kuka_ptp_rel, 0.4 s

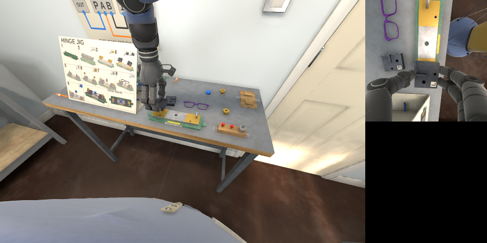R joints 135 -7 -103 109 -56 36 26, 472 283 89, -1 -1 -100, -99 -10 1, 49, tips 0 -35 176, 15 37 178, -15 37 178. Torso joints 463. Base. Camera 128 29 427, 61 25 -75, 38 -93 0

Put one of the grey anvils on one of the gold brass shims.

PTP_REL {A1 -0.71, A2 0.53, A3 0.05, A4 0.80, A5 0.70, A6 -1.44, A7 0.03}
GRIP(34.7)
